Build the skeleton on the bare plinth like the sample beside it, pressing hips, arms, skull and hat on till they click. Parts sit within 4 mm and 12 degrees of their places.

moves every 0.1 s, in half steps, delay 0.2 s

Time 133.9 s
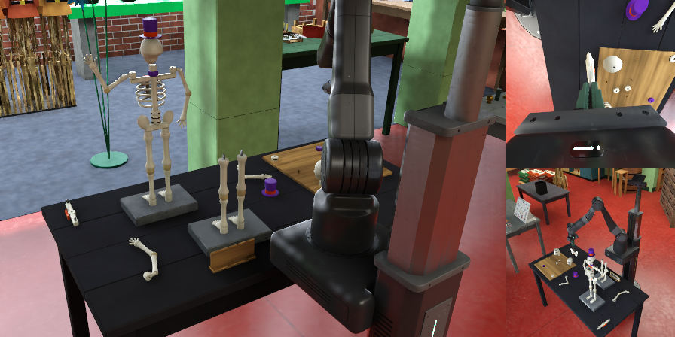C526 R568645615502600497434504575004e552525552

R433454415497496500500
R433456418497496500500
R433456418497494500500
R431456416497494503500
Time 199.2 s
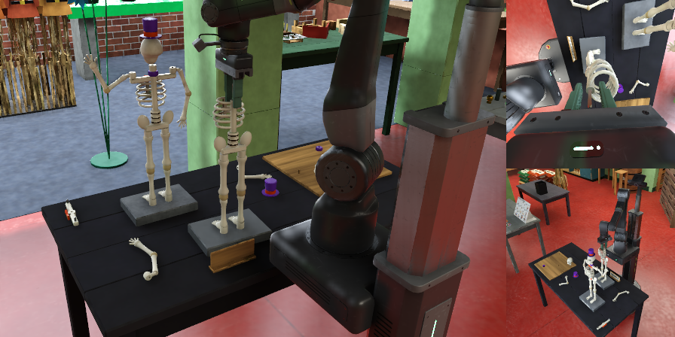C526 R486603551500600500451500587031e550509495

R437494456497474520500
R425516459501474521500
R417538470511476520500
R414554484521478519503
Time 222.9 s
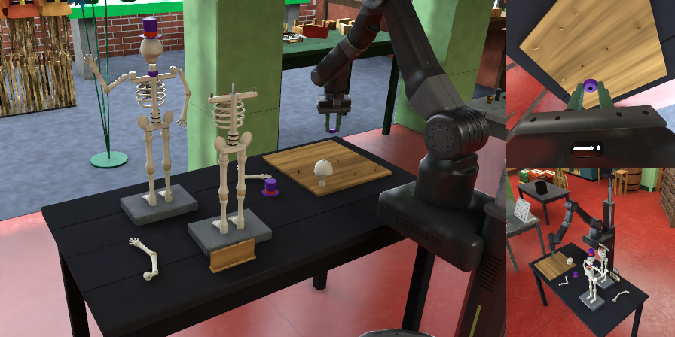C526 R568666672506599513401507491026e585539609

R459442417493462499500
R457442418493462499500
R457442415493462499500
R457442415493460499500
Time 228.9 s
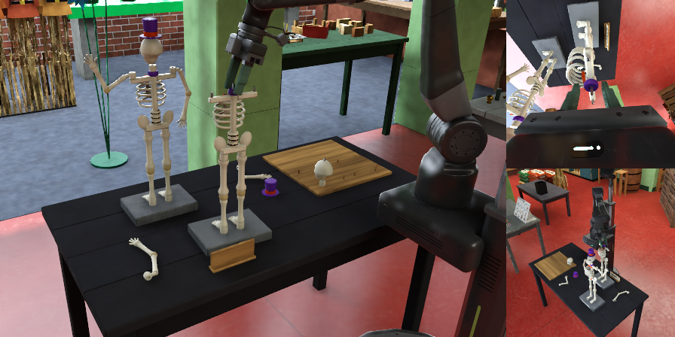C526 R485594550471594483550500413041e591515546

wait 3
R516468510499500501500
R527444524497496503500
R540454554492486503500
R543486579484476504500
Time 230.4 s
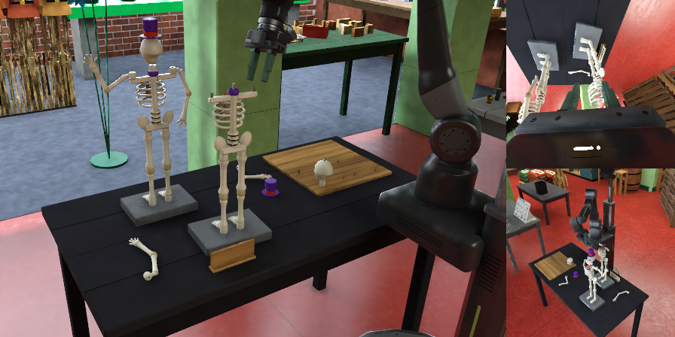C526 R500599585480589458575487435041e588517563

R504594561507482487500
R503596559507482487500
R503596559507482487500
R503594559506482489500
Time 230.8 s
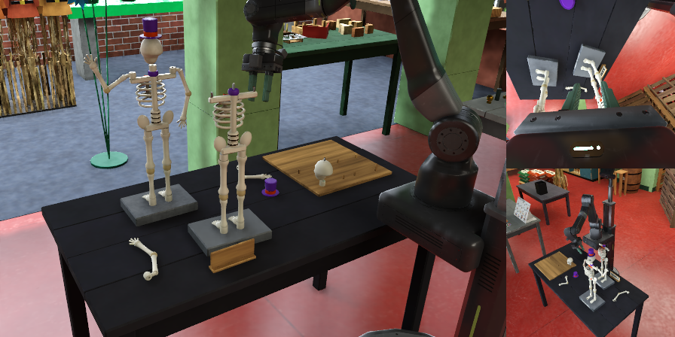C526 R501619599494591459583482447038e574526573

R500592559503482492500
R496590561500480494500
R493590564497480500500
R489588565496480504497
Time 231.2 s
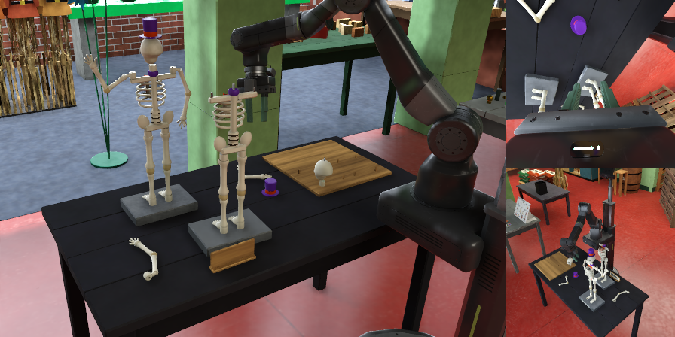C526 R501639612507592462587476458038e560539583

R486586565494478508497
R483586565493478513497
R479584567492478517500
R476580567489478520500
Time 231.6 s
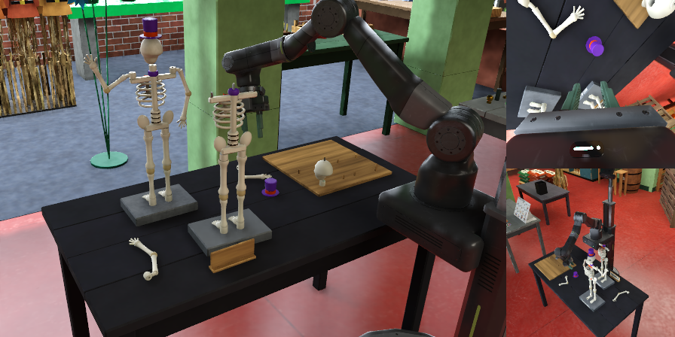C526 R498659626512591460593476473038e550557595

R473576567487478524500
R475572562489478525500
R480558551492482523500
R486542537494488517500
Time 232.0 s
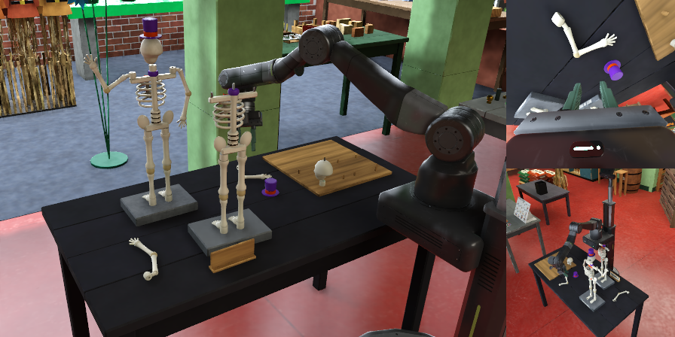C526 R493676640506588454599488491035e545579607

R493520518497494508500
hold
hold
R503498500
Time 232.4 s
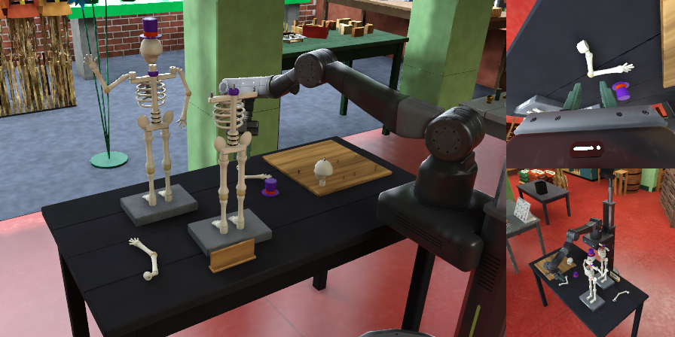C526 R489686649501586450600499501035e544595614

hold
R503502500
R503520497
R504542499500500503500
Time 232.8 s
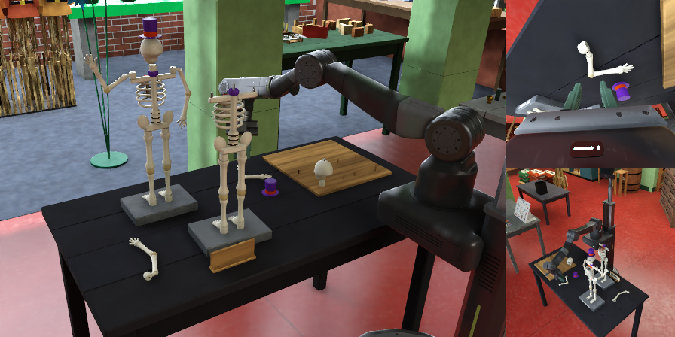C526 R489686649501587450600500501035e544596614

R504552499
R504548499
R503540497
R501532499
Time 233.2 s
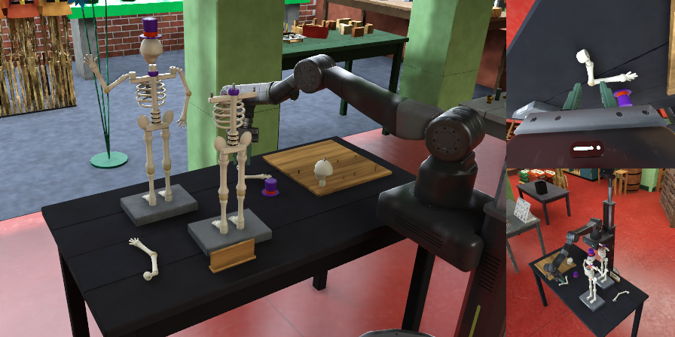C526 R489694649500586450600501501035e544600615

R503518500
hold
hold
R501498499500500500465
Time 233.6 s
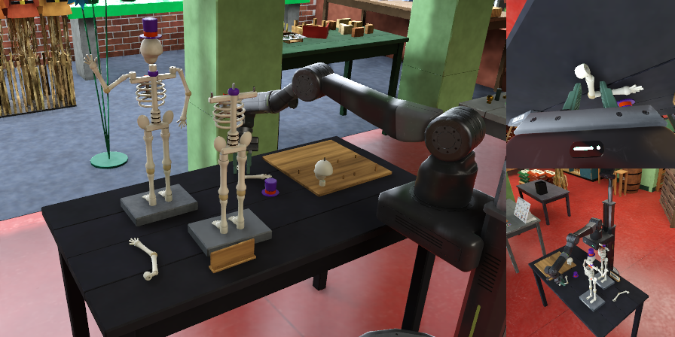C526 R490701649500586450600501501035e543606615

hold
hold
hold
hold
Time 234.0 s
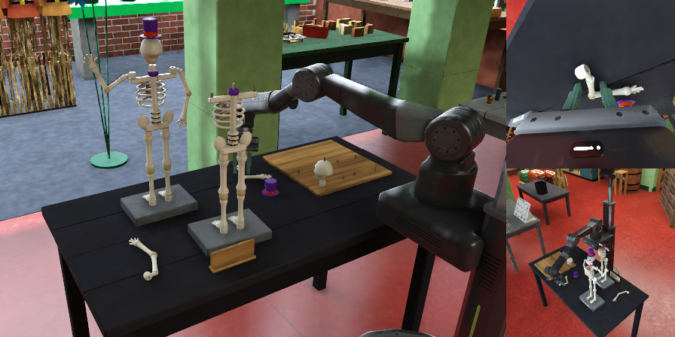C526 R489701649500587450600501501035e543606615

hold
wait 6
R503496497
hold
hold
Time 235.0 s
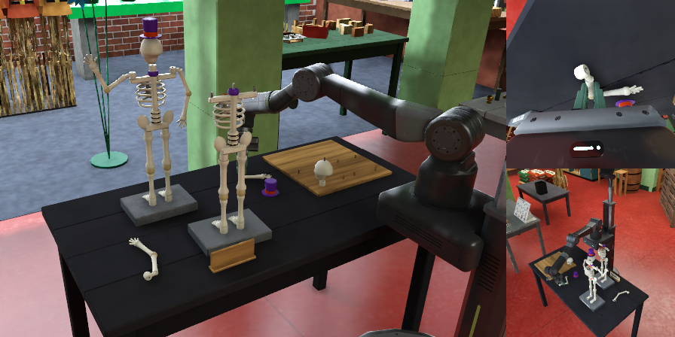C526 R489701649500587450600501501009e543606615

hold
R504472496499502499500
R508444489497504497500
R523426472496512493500
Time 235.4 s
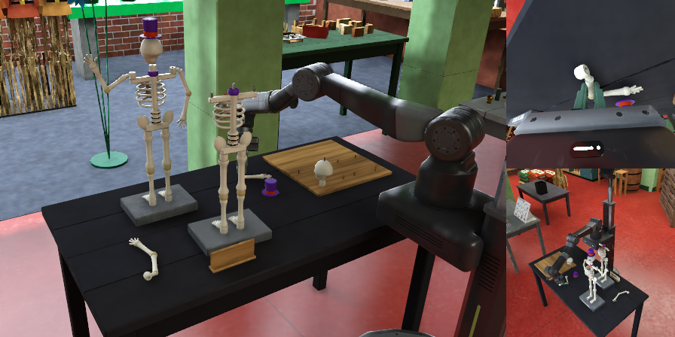C526 R490701648500586450600500501009e543606615

R537426452493518490500
R544422439490522487500
R547420436489524483500
R548418435489526483500
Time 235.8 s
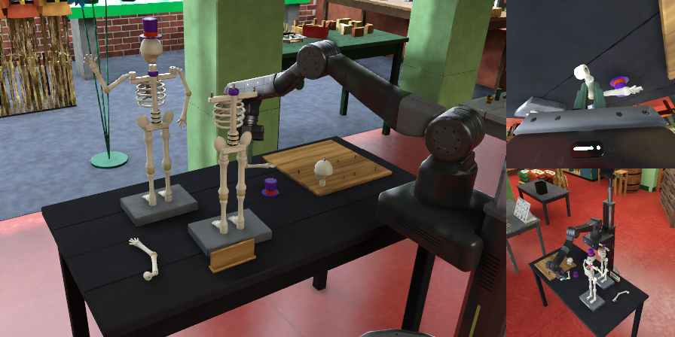C526 R495686641499584446599495491009e545588613

R548418435489524483500
R548418435487524482500
R548418435487524482500
R548418435489524480500
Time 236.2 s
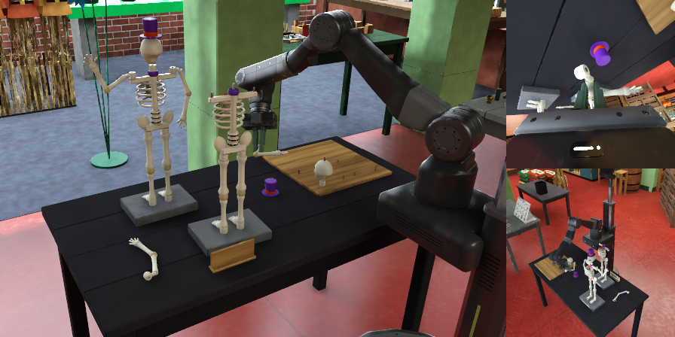C526 R505669627499580440595482474009e552566607

R548418435489522480500
R547420433487522479500
R547420433487522479500
R545418435487522479500
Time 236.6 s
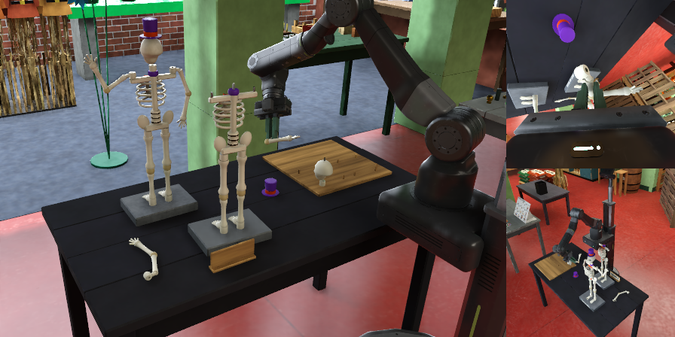C526 R514652614498575434585466460009e561549599

R547418436487520479500
R545416435487520479500
R539416435489520480500
R530414433490520479500
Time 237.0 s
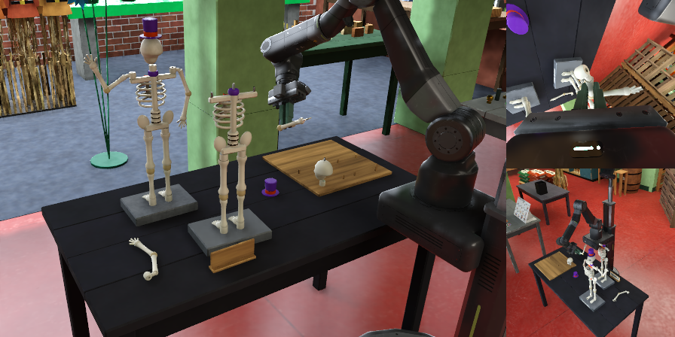C526 R524635600499569428571450451009e571535590

R521412433493520479500
R510410434496520479500
R498410434497520480500
R484412436499520482500
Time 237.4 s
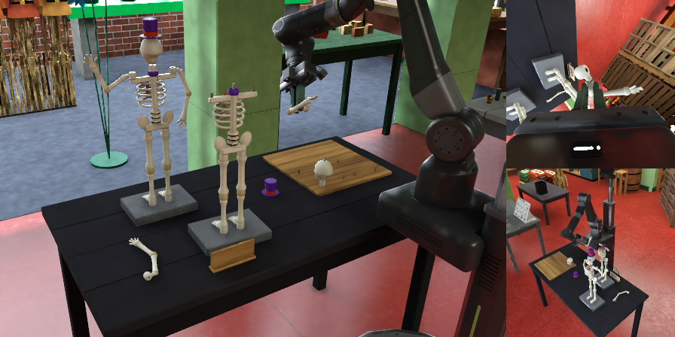C526 R529619587497566424556439445009e583523579

R473414439500520483500
R463416443501520484500
R455420446503520486500
R446422446503520486500
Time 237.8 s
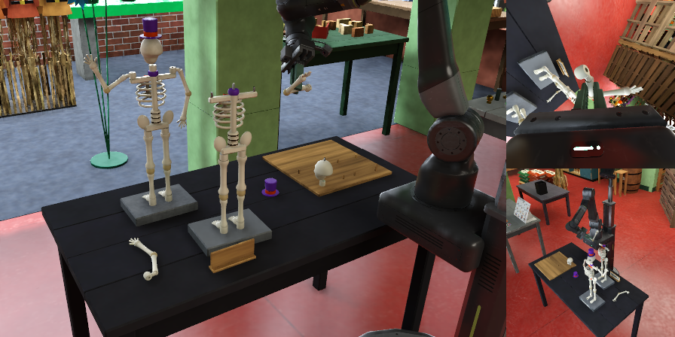C526 R525598572495566425536431437009e593516567

R441428446501518484500
R431438445499520482500
R424448444493520479500
R421464446486518477500
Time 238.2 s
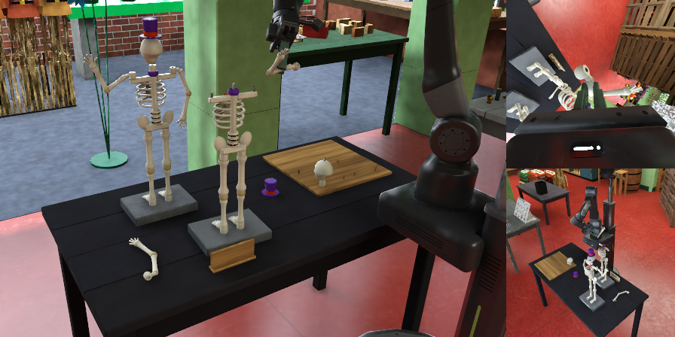C526 R515584562493568427521430432009e596514560

R418482452479518476500
R421498458476516476500
R424510463474512475500
R429520469473508476500
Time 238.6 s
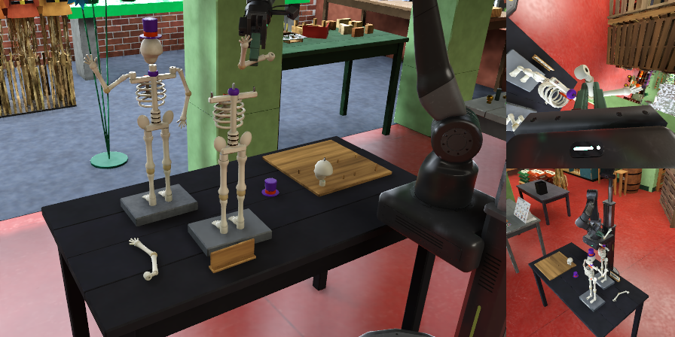C526 R495576550494561421496421439009e585517560

R432526472472508475500
R435528475472508475500
R435528475473506476500
R438528475473504476500
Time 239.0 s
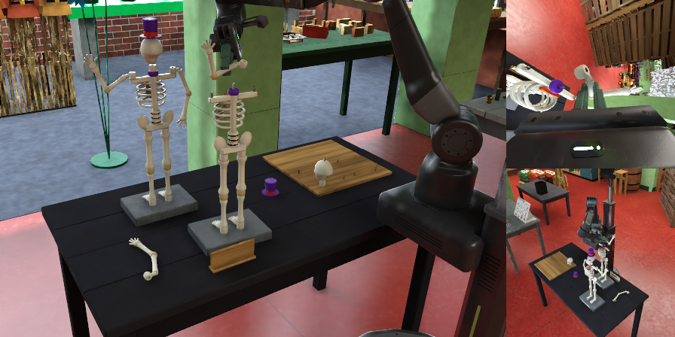C526 R479581543500546411477413456009e568527563

R442528476475502477500
R456530482482502484500
R475530489489502489500
R492518494
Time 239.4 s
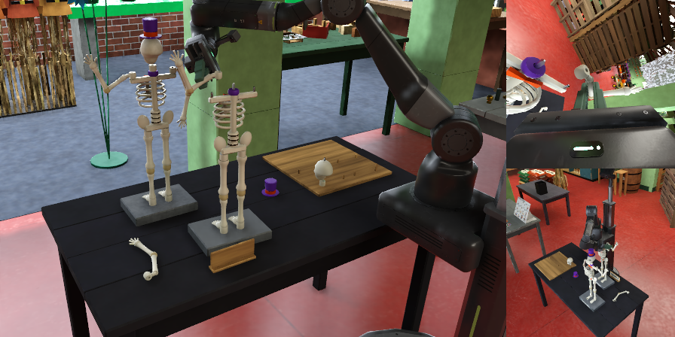C526 R466588538504528404461412473009e551541567

hold
hold
hold
R503498500
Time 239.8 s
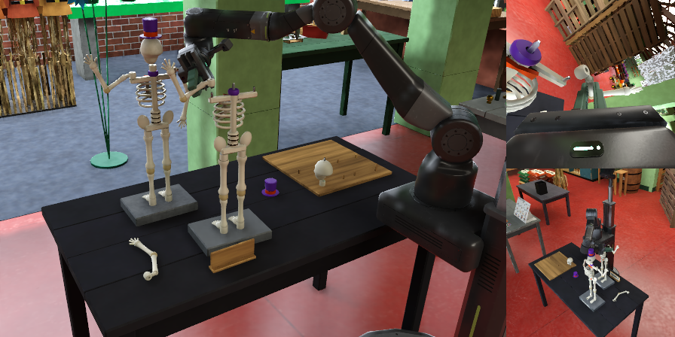C526 R463591537504525403457413476009e547546567

R503502500
R504512499501500501500
R504518496
R503518497503502500500
R503512500
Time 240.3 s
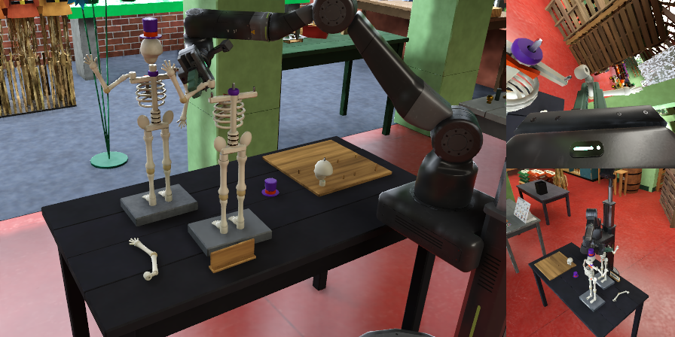C526 R463592537504525403458413475009e547547567

R503506500503500497500
R504506499503500494500
R504506499503500494500
R503506500501500496500
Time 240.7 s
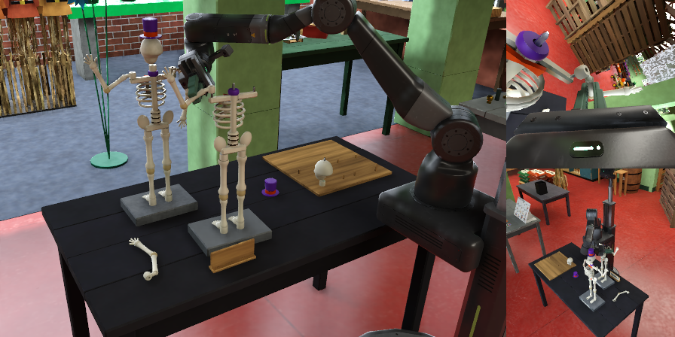C526 R463595537504526404457413475009e546547567

R503506500503500497500
R503508500503500497500
R504510499
R504510499
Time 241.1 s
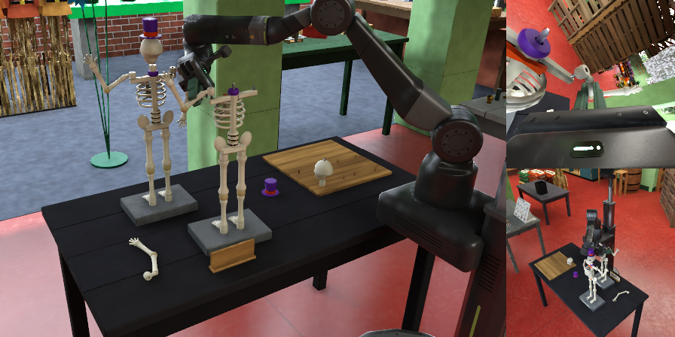C526 R463597537505528404454416473009e546548567

hold
R503500500
hold
hold
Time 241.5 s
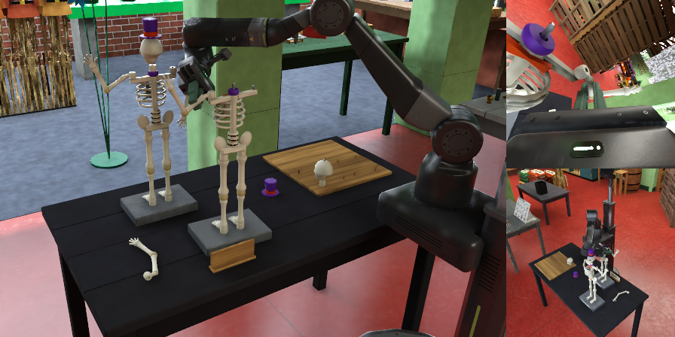C526 R463599537505529404453416472009e545548567

R503498500500500500516
hold
hold
hold
R504498499
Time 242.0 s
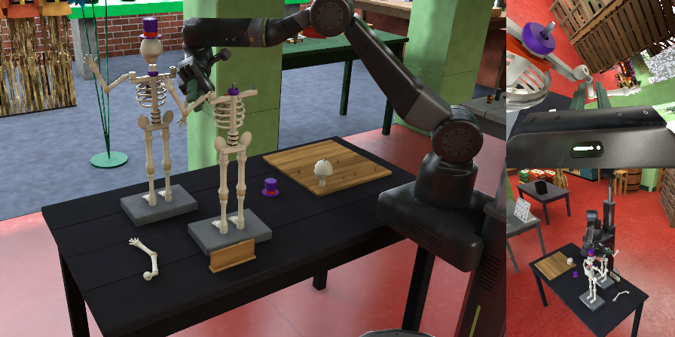C526 R463599537505529404453416472025e545548567

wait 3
R501490524
R500482548
R503478562
R509476557506502500500
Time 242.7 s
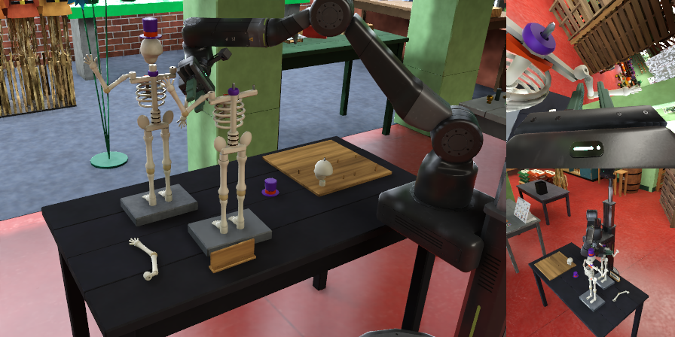C526 R463599538505529404453416472025e545549568

R524472538516506499500
R540468520525512500500
R547468510531514497500
R544474510534512494500
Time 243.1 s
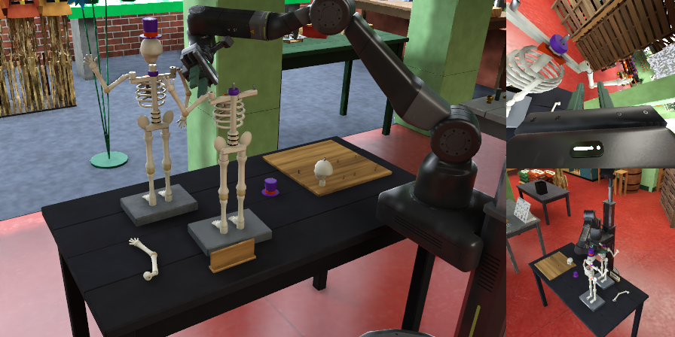C526 R465594550504534406452418469025e548547572

R535482510534512491500
R530484510533512490500
R527486510533510487500
R524488510533510487500
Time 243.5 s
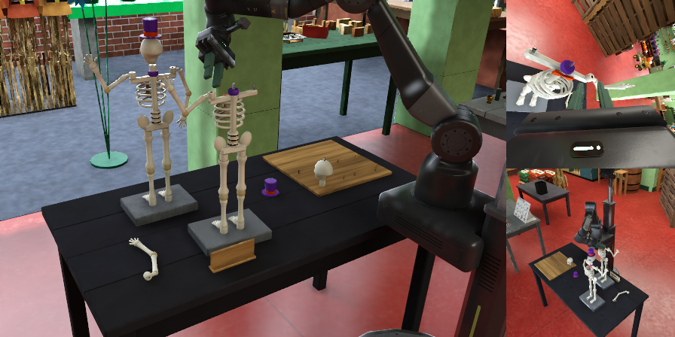C526 R472589552497552415447427457025e560533567

R521492510533512487500
R523490508533512487500
R523490508533512487500
R523492508533512487500
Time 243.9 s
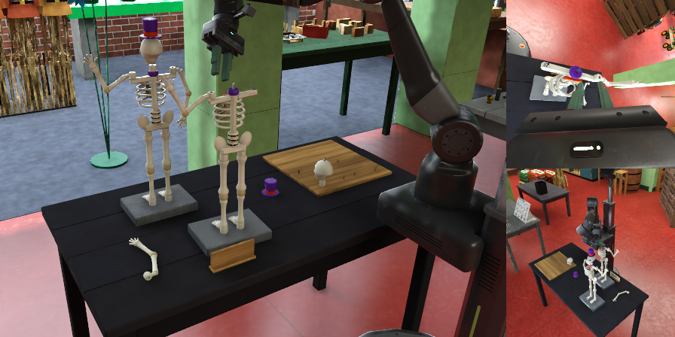C526 R477587554496571430437444447025e567527562

R523492508533512490500
R524490507533514490500
R525488506533514493500
R524490504533514493500
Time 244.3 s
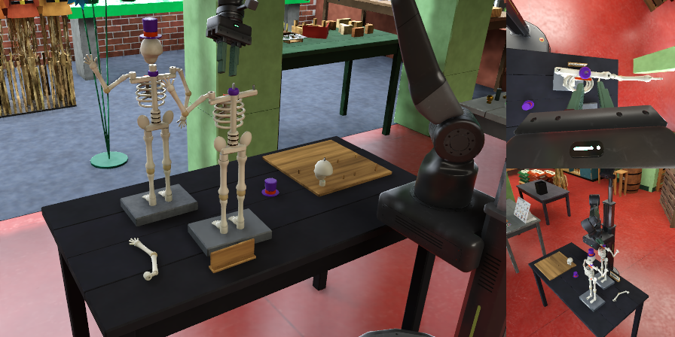C526 R482585557498588452426466442025e572524556

R524490504534514494500
R524490504534514494500
R525490503533514496500
R523492503528514497500
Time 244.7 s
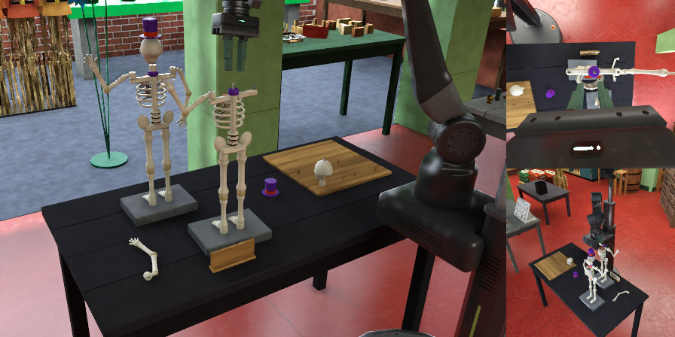C526 R486584558499596471419482444025e578520551

R520490503524510499500
R516492501517508500500
R510496501510504501500
hold
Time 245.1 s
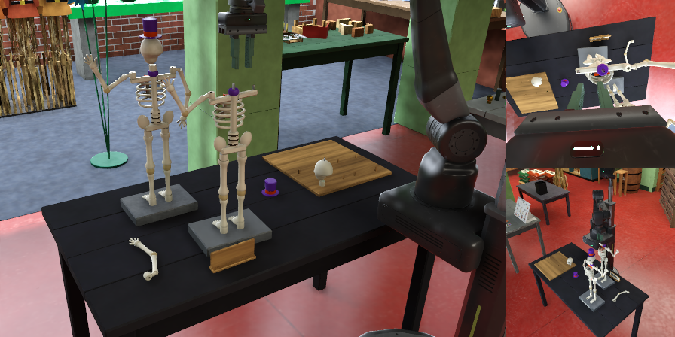C526 R491582558500600495413497451025e582518546

hold
hold
hold
hold
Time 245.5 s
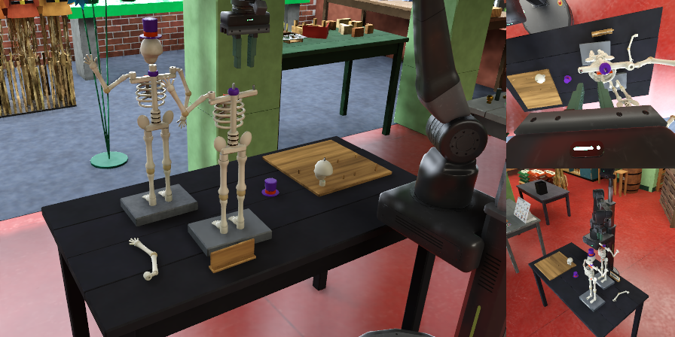C526 R492581558499600500412499452025e584517546

R503500500
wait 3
B500505500
B500517502
R500500500 B499533503
R496502496500500497500 B499545505
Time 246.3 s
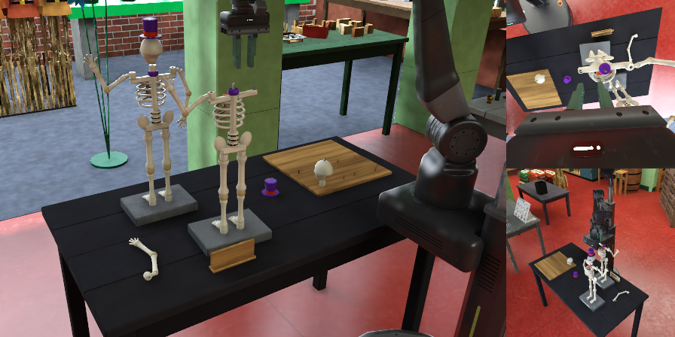C526 R491581558499600500412499452025e583517545

B499548505
B499542504
B499527502
B500510501
